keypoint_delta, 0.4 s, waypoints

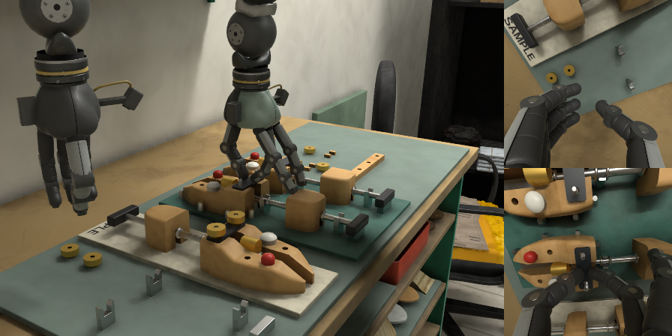R 0 336 894, 0 100 1, 83 1 -55, 5, tips 0 -15 144, 23 84 142, 0 8 145, -23 92 138. L -221 281 664, 0 100 0, 49 0 -87, 20, tips 0 19 145, 23 -18 147, 0 -18 147, -23 -18 147. Base. Camera 1320, 0 34 94, 100 -1 0

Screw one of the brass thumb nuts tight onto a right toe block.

R512472517472499512528499487t500488501i500516489m500518502r500506495 L500500500498500504502500496t500500500i500500500m500500500r500500500 B500500500
